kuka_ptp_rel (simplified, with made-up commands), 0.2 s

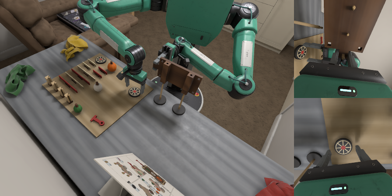R joints 89 43 -97 107 -93 83 -103, 557 -182 50, 0 1 -100, -21 -98 -1, 82. L joints 64 13 -88 126 -24 -93 -11, 513 -95 201, 95 -31 0, 1 1 100, 28. Torso joints 551. Camera 1125 46 724, -61 -17 -78, -34 94 6

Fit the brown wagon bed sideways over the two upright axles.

L: PTP_REL {A1 -0.49, A2 -0.58, A3 -0.89, A4 -1.11, A5 -1.34, A6 -0.96, A7 -0.26}
L: GRIP(0.0)
